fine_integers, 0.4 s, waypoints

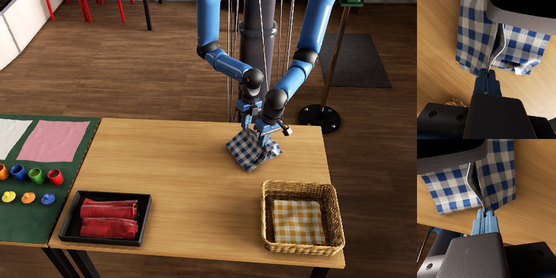R 342 -95 102, 12 -11 -99, 45 -88 15, 3. L 449 -39 103, 2 -16 -99, -47 87 -15, 3. Base. Camera 1440 -243 1156, -70 -1 -72, 3 100 -3
34166,-9523,10164,29195,7084,1389,259,44876,-3862,10277,7616,-30187,2495,287,0,0,0

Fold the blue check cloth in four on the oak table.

32482,-6133,7721,29168,7224,1409,0,43318,-637,7950,7623,-30192,2495,116,-1,-7,-1
